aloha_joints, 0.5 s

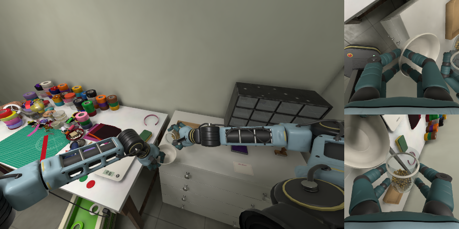R joints 50 83 -74 129 26 -37 72, 507 -265 160, 76 21 -62, 64 -3 77, 51, tips 18 -32 130, 19 35 131, -19 36 131, -19 -31 131. L joints 82 4 -100 80 -98 54 3, 457 -146 107, 10 -39 -91, 23 -89 40, 0, tips 18 8 130, 19 -7 130, -19 -7 131, -19 8 131. Torso joints 731. Camera 129 -44 643, 69 -37 -62, -48 -88 0
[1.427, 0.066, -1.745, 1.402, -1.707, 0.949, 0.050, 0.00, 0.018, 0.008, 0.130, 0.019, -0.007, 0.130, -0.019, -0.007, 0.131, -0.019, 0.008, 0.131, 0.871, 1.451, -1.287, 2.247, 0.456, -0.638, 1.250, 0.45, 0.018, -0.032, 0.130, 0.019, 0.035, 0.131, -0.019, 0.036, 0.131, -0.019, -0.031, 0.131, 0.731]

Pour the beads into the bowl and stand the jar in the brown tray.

[1.427, 0.067, -1.744, 1.403, -1.707, 0.949, 0.050, 0.00, 0.019, -0.011, 0.120, 0.017, 0.021, 0.112, -0.021, 0.021, 0.113, -0.021, -0.021, 0.112, 0.806, 1.366, -1.314, 2.326, 0.037, -0.922, 1.284, 0.32, 0.018, -0.010, 0.124, 0.019, -0.001, 0.120, -0.019, 0.001, 0.120, -0.019, 0.003, 0.119, 0.731]
